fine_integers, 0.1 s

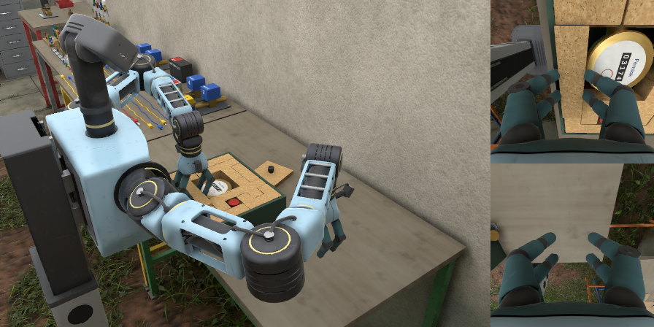R 402 -329 958, 0 0 -100, -1 -100 0, 44, tips 19 -31 131, 19 30 131, -19 30 131, -19 -31 131. L 297 93 897, -1 0 -100, 100 -1 -1, 30, tips 19 22 130, 19 -24 130, -19 -24 130, -19 23 130. Base. Camera -142 -898 1660, 45 72 -53, 84 -55 -3
40161,-32933,95804,-31414,134,27,4446,1881,-3062,13134,1857,3004,13075,-1857,3008,13057,-1857,-3052,13119,29709,9336,89735,-22220,-22072,174,3032,1856,2241,12971,1857,-2411,13042,-1857,-2393,13029,-1857,2271,13000,0,0,0

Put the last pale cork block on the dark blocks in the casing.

40167,-32930,95806,-31424,133,29,4457,1880,-3058,13138,1857,2968,13081,-1857,2958,13070,-1857,-3046,13125,29715,9351,89704,-22230,-22087,174,1683,1856,2341,12971,1857,-2311,13042,-1857,-2293,13029,-1857,2371,13000,-1,-9,2
